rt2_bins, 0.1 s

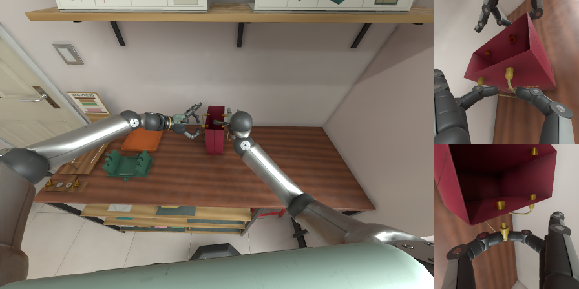R 667 -133 174, 70 -5 -71, 71 -11 70, 5, tips 0 -14 128, 23 83 143, 0 8 130, -23 78 144. L 690 35 171, 35 -81 -47, -74 7 -67, 27, tips 0 23 129, 23 -103 129, 0 -21 131, -23 -103 129. Base. Camera 133 -6 667, 65 -6 -76, -9 -100 0

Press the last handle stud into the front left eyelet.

0 128 128 128 128 128 128 255 128 128 128 128 128 128 128 128 128 128 128 128 128 128 128 128 128 128 200 128 128 128 128 128 128 128 128 128 128 128 128 128 128 128
